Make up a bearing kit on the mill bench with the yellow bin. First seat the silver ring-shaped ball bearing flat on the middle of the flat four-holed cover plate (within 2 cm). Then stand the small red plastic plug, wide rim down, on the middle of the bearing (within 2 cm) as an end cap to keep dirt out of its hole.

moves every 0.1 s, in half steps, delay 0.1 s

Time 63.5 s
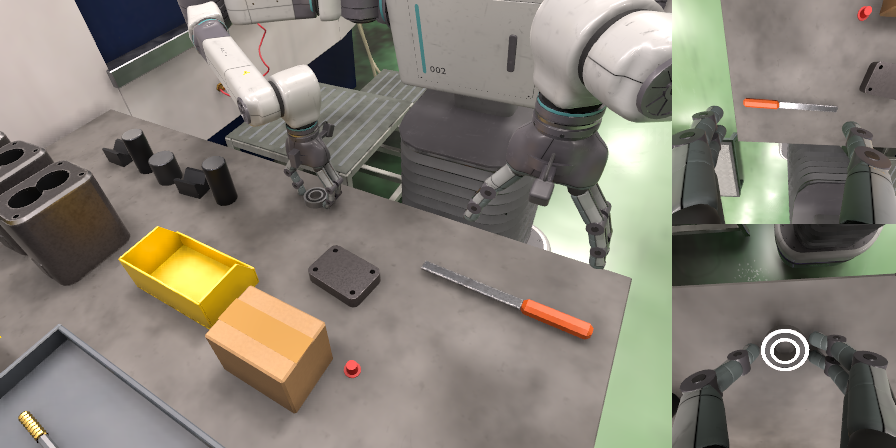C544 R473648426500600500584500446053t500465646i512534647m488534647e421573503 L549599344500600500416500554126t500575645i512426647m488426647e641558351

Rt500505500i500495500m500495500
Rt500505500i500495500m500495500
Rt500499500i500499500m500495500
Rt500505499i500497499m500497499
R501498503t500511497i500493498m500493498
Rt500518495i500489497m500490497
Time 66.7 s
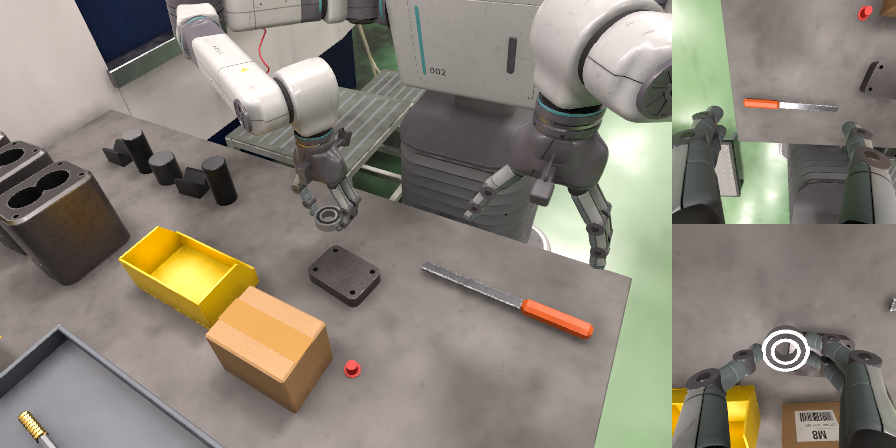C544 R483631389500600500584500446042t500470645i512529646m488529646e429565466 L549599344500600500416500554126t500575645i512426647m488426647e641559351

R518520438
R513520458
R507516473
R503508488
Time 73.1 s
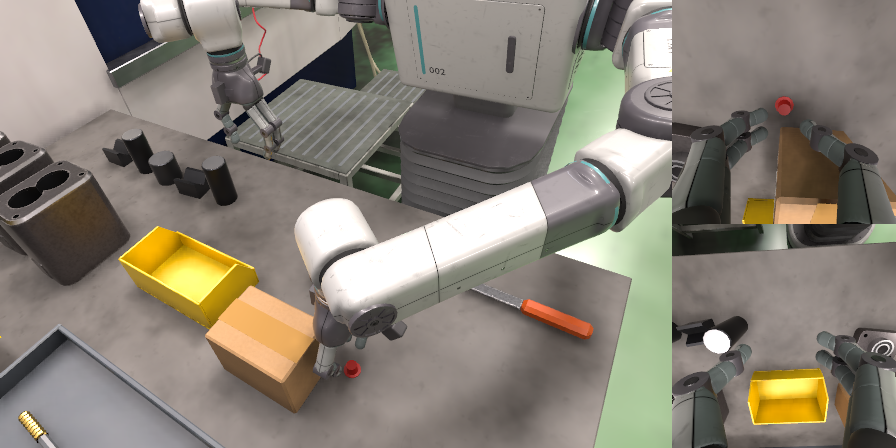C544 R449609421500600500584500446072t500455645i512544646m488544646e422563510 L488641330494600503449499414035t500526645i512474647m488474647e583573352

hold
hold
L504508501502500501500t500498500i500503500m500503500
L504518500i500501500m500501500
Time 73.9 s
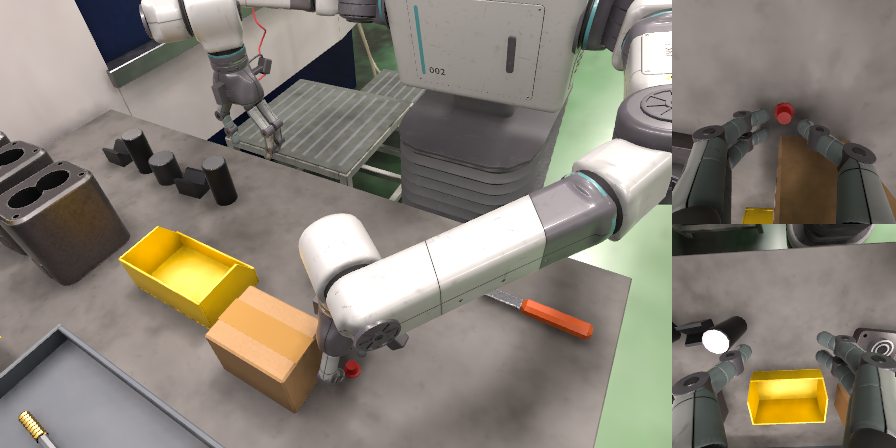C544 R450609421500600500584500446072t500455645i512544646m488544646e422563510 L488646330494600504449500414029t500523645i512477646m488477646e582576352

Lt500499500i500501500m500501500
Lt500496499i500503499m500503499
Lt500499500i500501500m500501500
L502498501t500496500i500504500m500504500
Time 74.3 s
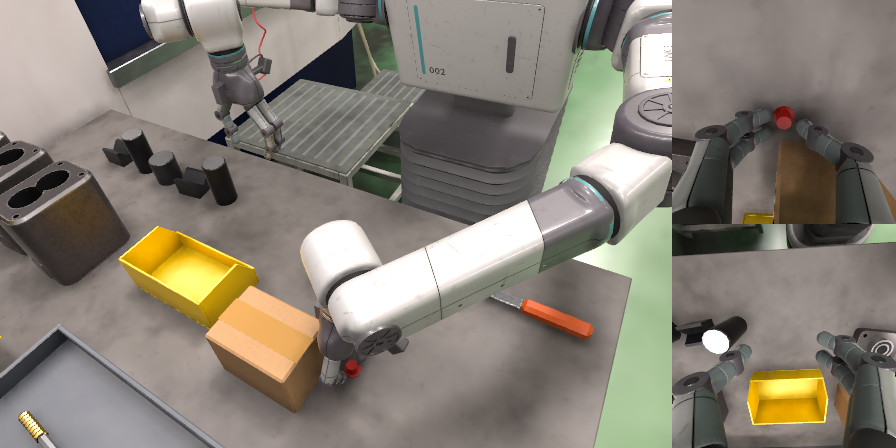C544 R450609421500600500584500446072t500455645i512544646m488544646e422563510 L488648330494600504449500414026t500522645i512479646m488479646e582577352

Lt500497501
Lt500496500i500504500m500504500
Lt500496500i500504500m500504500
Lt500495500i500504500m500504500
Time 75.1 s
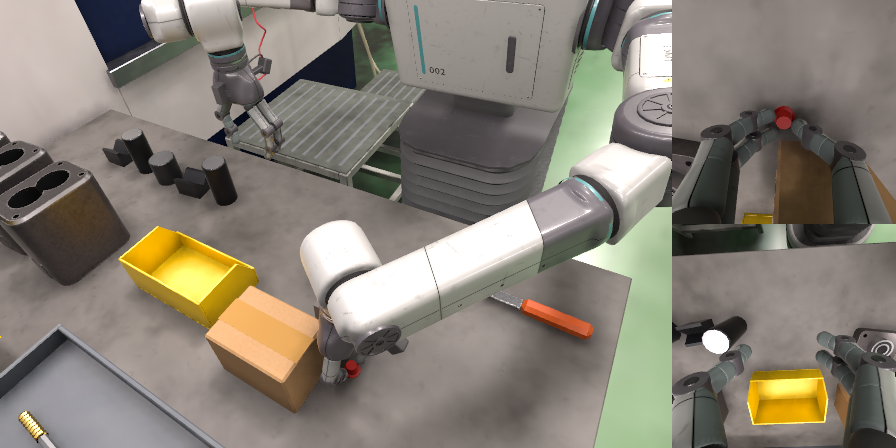C544 R450609421500600500584500446072t500455645i512544646m488544646e422563510 L488648330494600504449500414016t500517646i512482646m488487646e582577352

Lm500505500
Lm500505500
Lm500505500
Lt500498499i500501500m500501499
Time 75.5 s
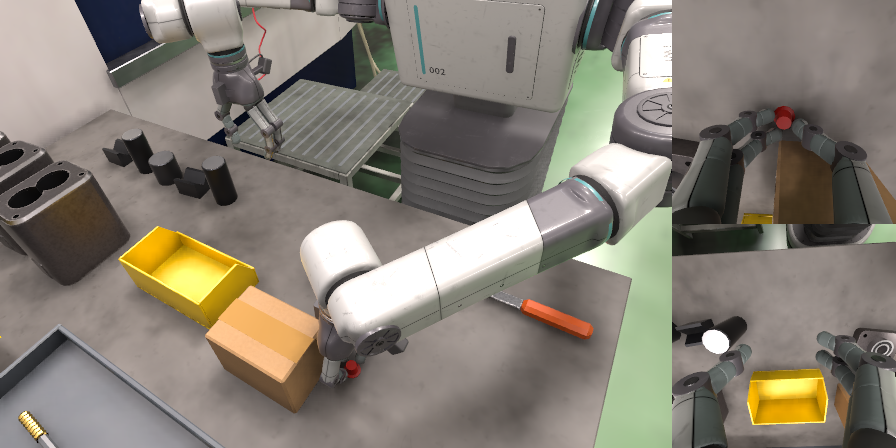C544 R450609421500600500584500446072t500455645i512544646m488544646e422563510 L488648330494600504449500414013t500517646i512482646m488492647e582577352

Lt500494498i500503499m500502498
hold
Li500504499
Lt500497499
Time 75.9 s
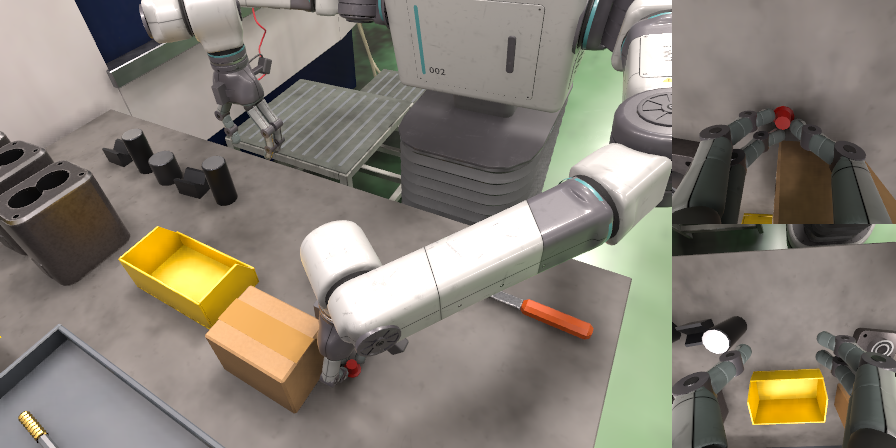C544 R450609421500600500584500446072t500455645i512544646m488544646e422563510 L488648330494600504449500414010t500515645i512482646m488495645e582577352

hold
hold
L504490501
L504480501500498500500
L502464501
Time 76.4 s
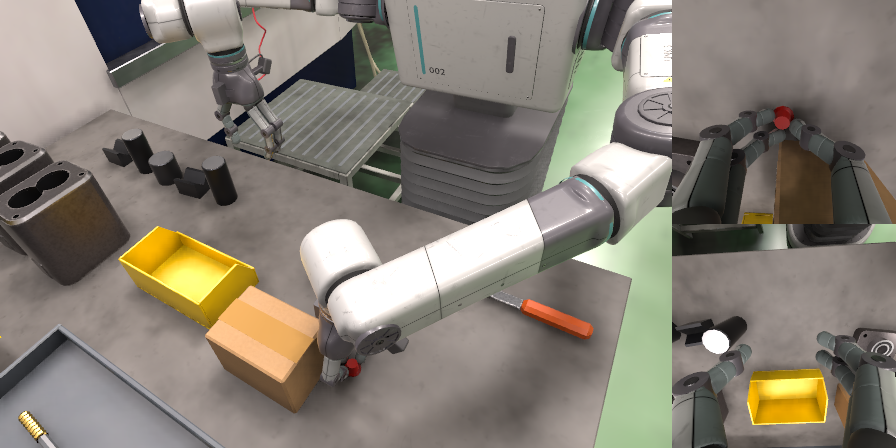C544 R450609421500600500584500446072t500455645i512544646m488544646e422563510 L488647330494600504449500414009t500514645i512482646m488495645e582577352

L502456501
L504458501
L504468500
L503484499
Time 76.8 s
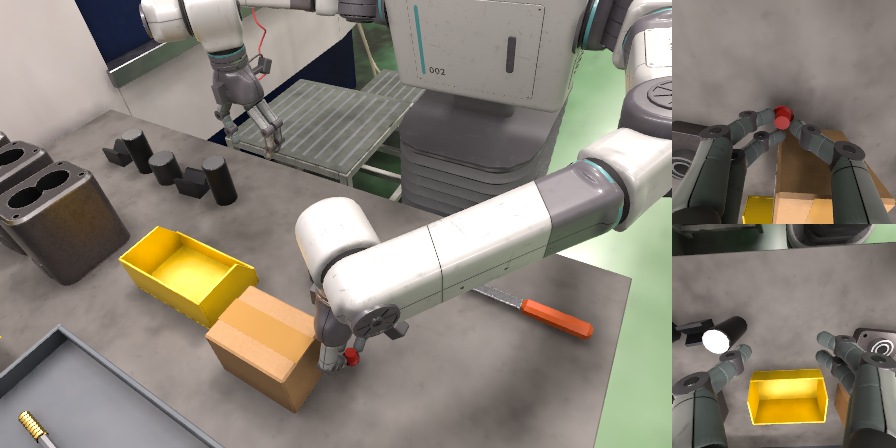C544 R450609421500600500584500446072t500455645i512544646m488544646e422563510 L488639330494600504450500414009t500514645i512482646m488495645e583573352

L502492501
hold
hold
L504478510e495486502
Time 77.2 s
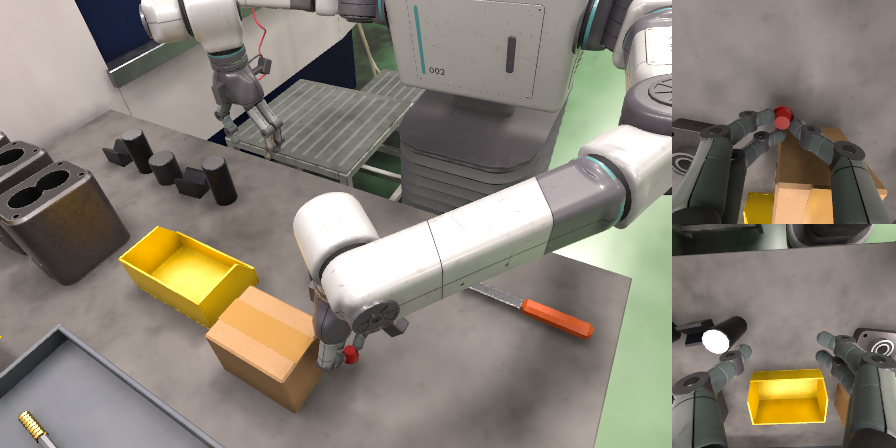C544 R450609421500600500584500446072t500455645i512544646m488544646e422563510 L488638330494600504450500414009t500514645i512482646m488495645e583572352

L503456520
L501434535
R504496501 L502430550
L501434567
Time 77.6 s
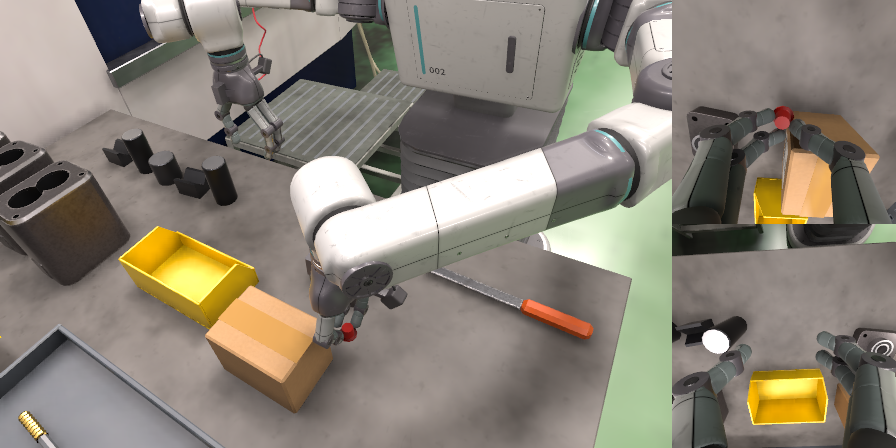C544 R450609421500600500584500446072t500455645i512544646m488544646e422563510 L488628335494600503450500414009t500514645i512482646m488495645e584567352

L500446582
L499466590
L499488599500502500500
L499514599
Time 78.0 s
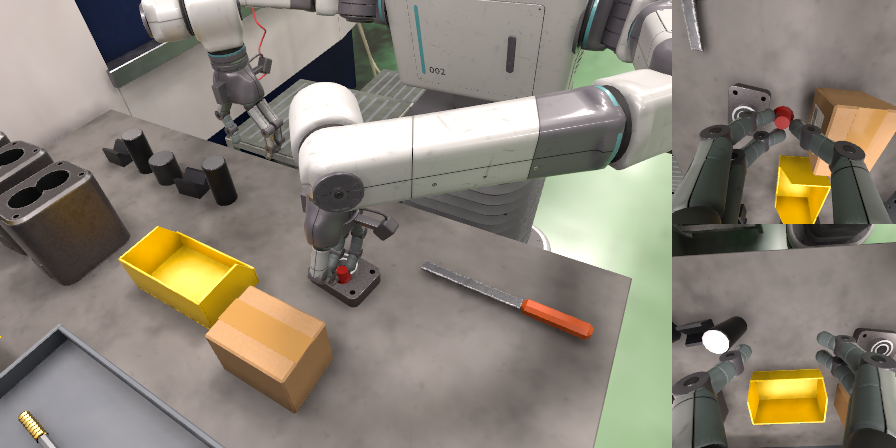C544 R450609421500600500584500446072t500455645i512544646m488544646e422563510 L487619353494600503450500414009t500514645i512482646m488495645e585561352

L500534591
L502548572
L500550548
L502544529
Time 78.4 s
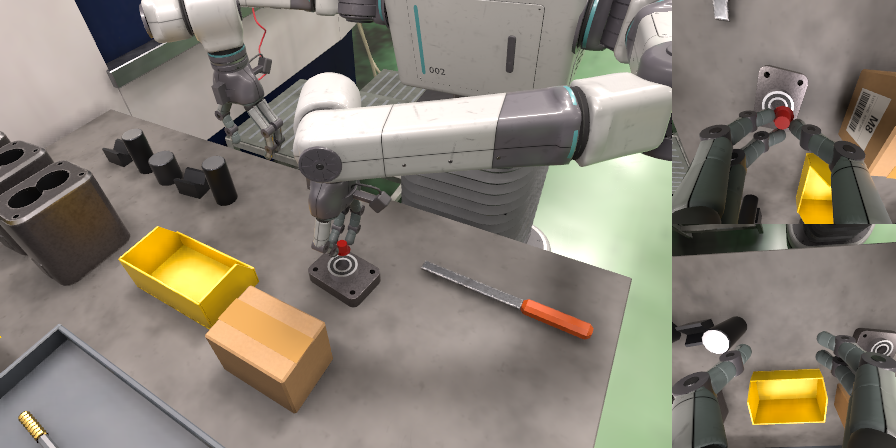C544 R450609421500600500584500446072t500455645i512544646m488544646e422563510 L487627371494600503449499414009t500514645i512482646m488495645e584563352

L503532519
L503514510
hold
hold
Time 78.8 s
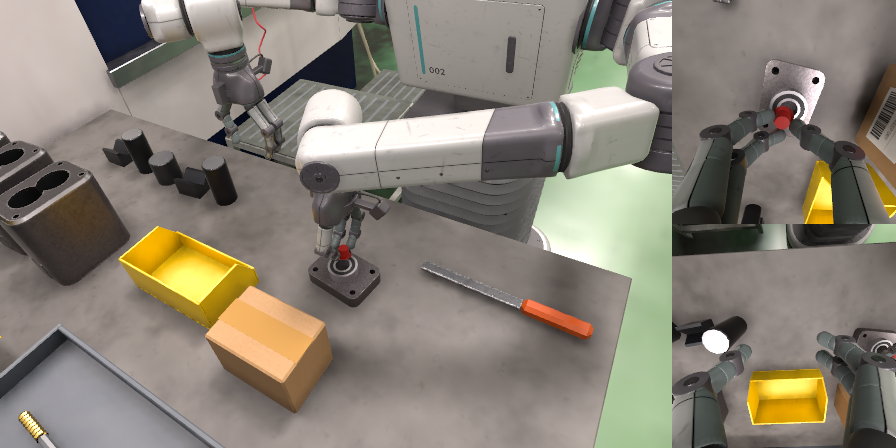C544 R450609421500600500584500446072t500455645i512544646m488544646e422563510 L487633374494600503449500414009t500514645i512482646m488495645e582566353

L501510498
L498522495
L500522496t500498500i500505499
L501512498
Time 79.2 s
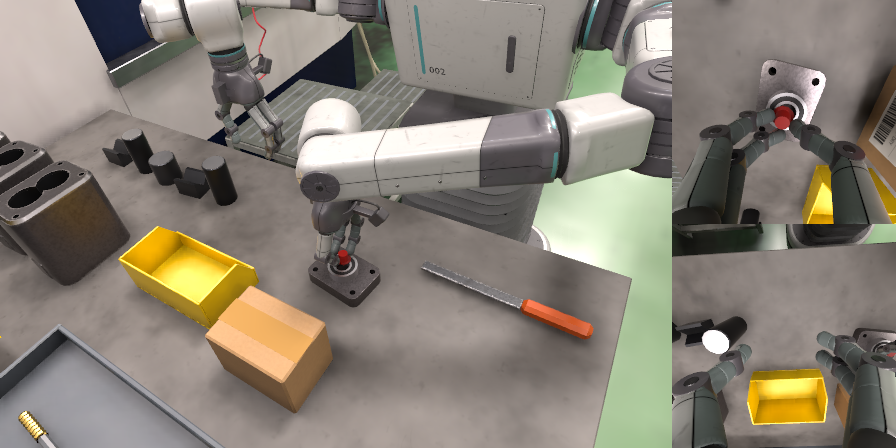C544 R450609421500600500584500446072t500455645i512544646m488544646e422563510 L486636373494600503449500414009t500514645i512482646m488495645e582568353

L504504501
hold
hold
L502498501
hold
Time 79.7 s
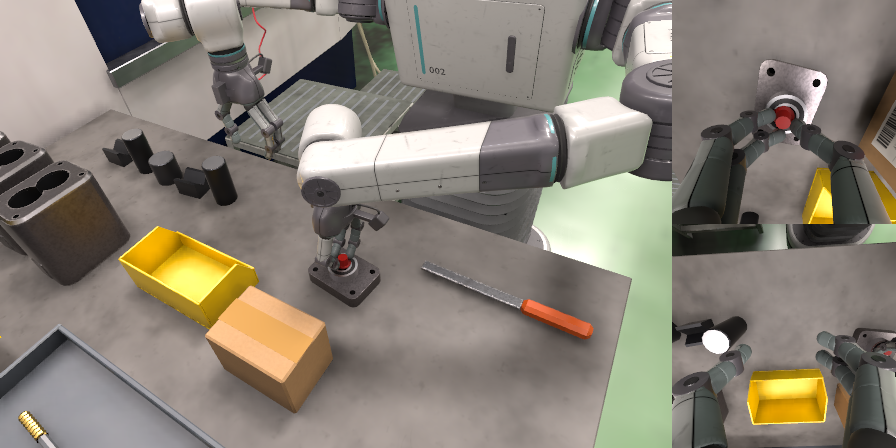C544 R450609421500600500584500446072t500455645i512544646m488544646e422563510 L486638373494600503449500414009t500515646i512483646m488495645e582569353

hold
Lt500498499i500502499
Lt500499500i500501500
Lt500501500i500499500m500499500
Lt500502500i500498500m500498500
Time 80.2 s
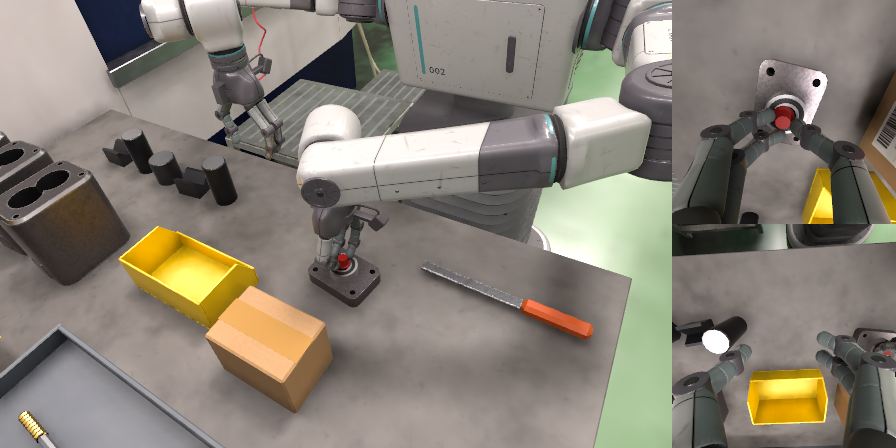C544 R450609421500600500584500446072t500455645i512544646m488544646e422563510 L486638373494600503449500414010t500515646i512482647m488495645e582569353

Lt500503500i500498500m500497500
Lt500503500i500497500m500496500
Lt500508500i500492500m500486501
Lt500506500i500494500m500486502
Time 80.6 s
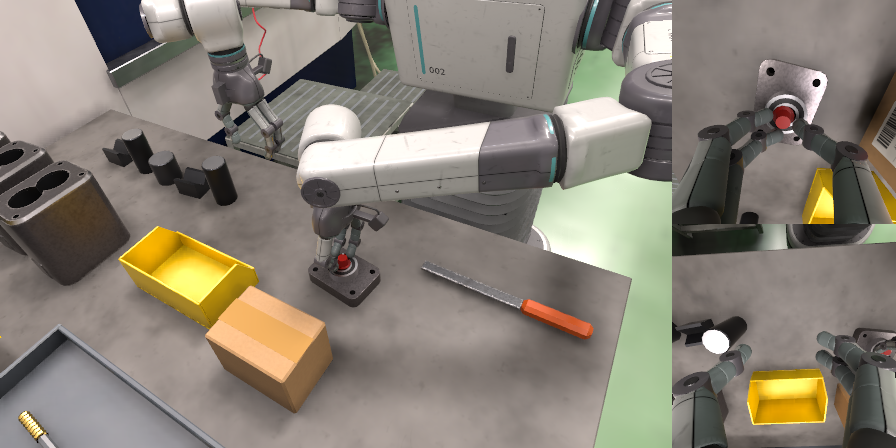C544 R450609421500600500584500446072t500455645i512544646m488544646e422563510 L486638373494600503449500414016t500519646i512479647m488492645e582569353

Li500497500m500488502
Li500502500
L502486501i500502500m500497500
L502468501m500498500
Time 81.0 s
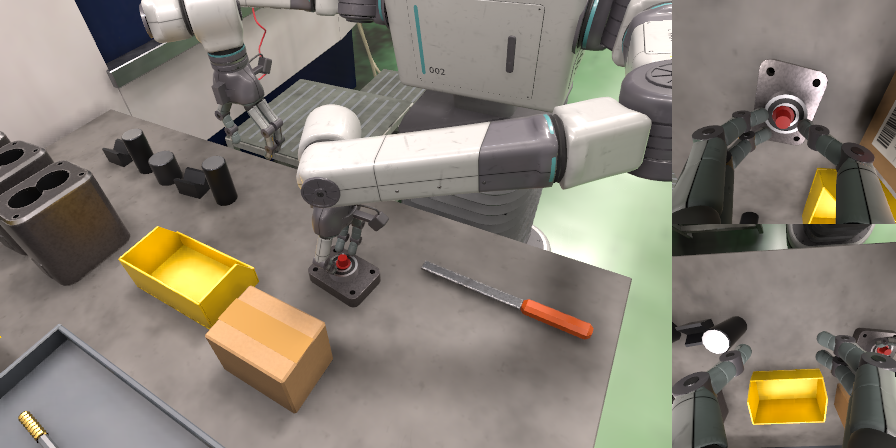C544 R450609421500600500584500446072t500455645i512544646m488544646e422563510 L486638373494600503449500414030t500524646i512476647m488478647e582569353

L506446502t500505500i500496500m500494500
L509426504t500511500i500490500m500489500
L519418506t500514500i500486500m500486500e511460500
L532422513
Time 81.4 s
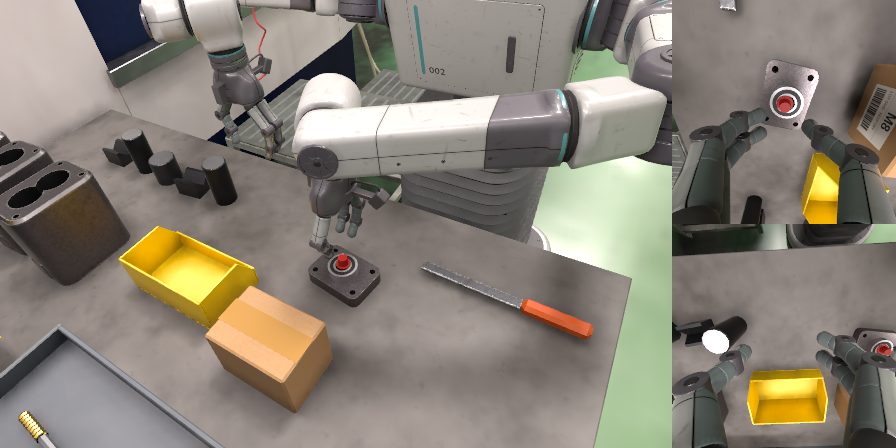C544 R450609421500600500584500446072t500455645i512544646m488544646e422563510 L487627373494600503449500414038t500528646i512473647m488473647e583564353

L539436516i500494500
L539452516
L530474512
L515486506
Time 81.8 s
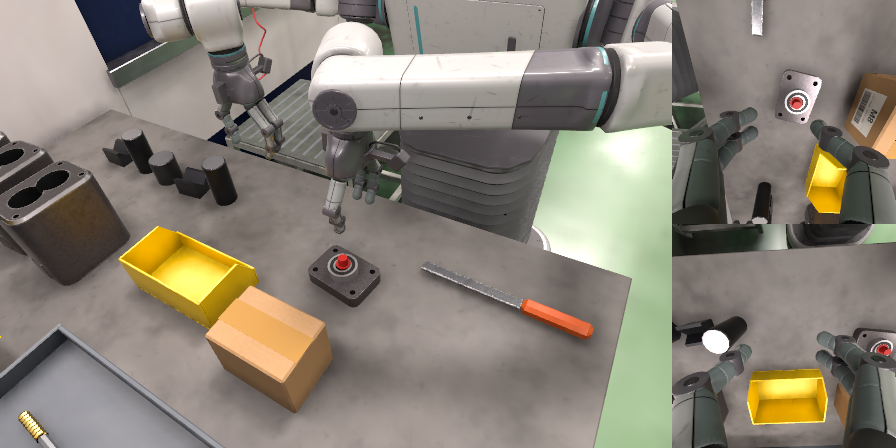C544 R450609421500600500584500446072t500455645i512544646m488544646e422564510 L494614376493600503449499414058t500538646i512463647m488463647e589557352

hold
hold
hold
hold
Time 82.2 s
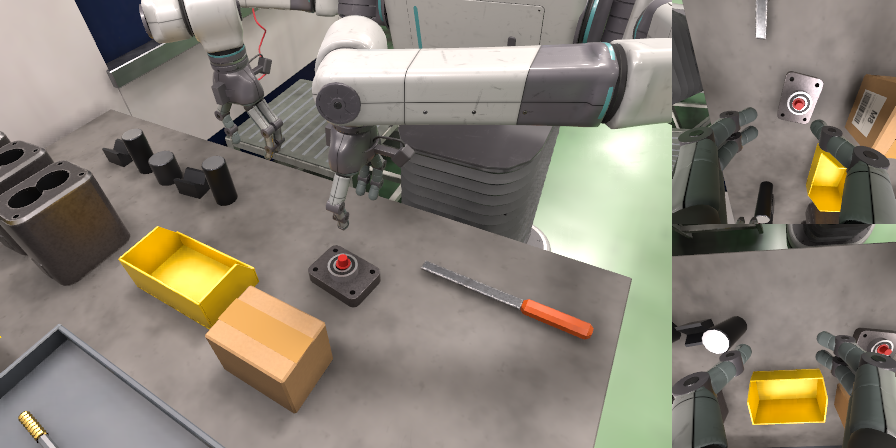C544 R450609421500600500584500446072t500455645i512544646m488544646e422564510 L495613377494600503449500414059t500539646i512463647m488463647e590556351

hold
hold
hold
hold
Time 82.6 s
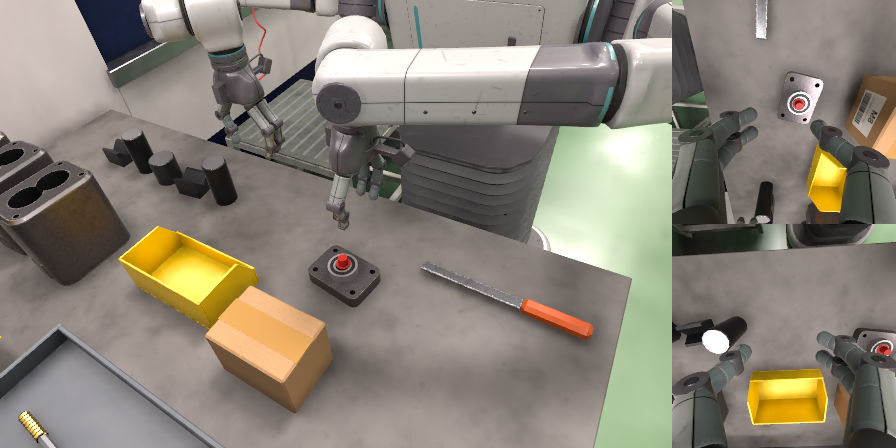C544 R450609421500600500584500446072t500455645i512544646m488544646e422564510 L495613377494600503449500414059t500539646i512463647m488463647e590556351

hold
hold
hold
hold
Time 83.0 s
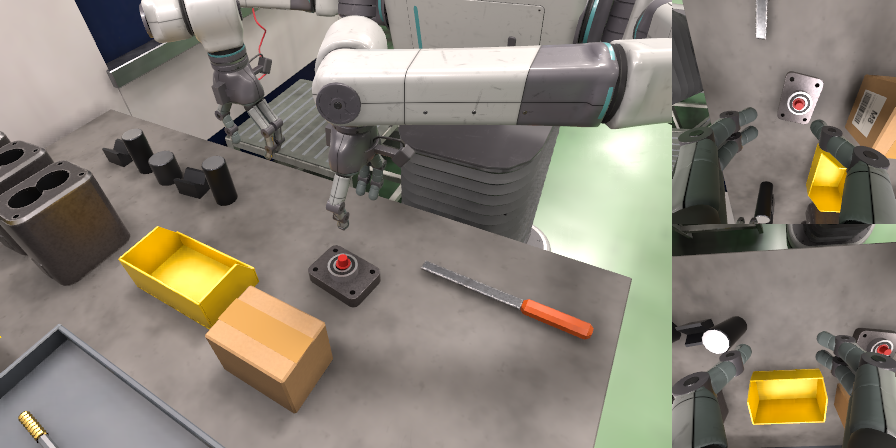C544 R450609421500600500584500446072t500455645i512544646m488544646e422564510 L495613377494600503449500414059t500539646i512463647m488463647e590556351

done
